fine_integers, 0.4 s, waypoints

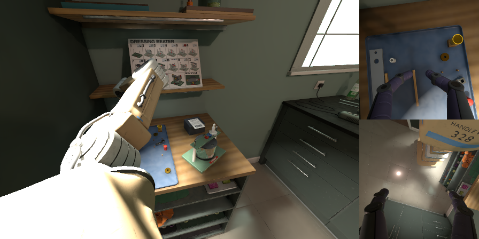R 255 -202 426, 0 0 -100, 0 100 0, 126, tips 0 -74 146, 0 74 147. L 166 779 101, 12 31 -94, 93 -37 0, 27, tips 0 22 146, 0 -22 147. Base. Head 61 31. Camera 62 81 568, 42 75 -52, 87 -49 0
25520,-20218,42629,-7,-31396,-7,12610,0,-7441,14611,0,7367,14672,16595,77870,10084,-24154,-16438,-4169,2721,0,2199,14604,0,-2182,14659,0,0,0,10596,5424

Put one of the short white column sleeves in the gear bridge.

25545,-20261,42601,-14,-31407,-6,12610,0,-7436,14613,0,7360,14675,9680,85194,5253,-23346,-17236,-4147,2693,0,2169,14602,0,-2192,14653,11,-16,2,10604,5397
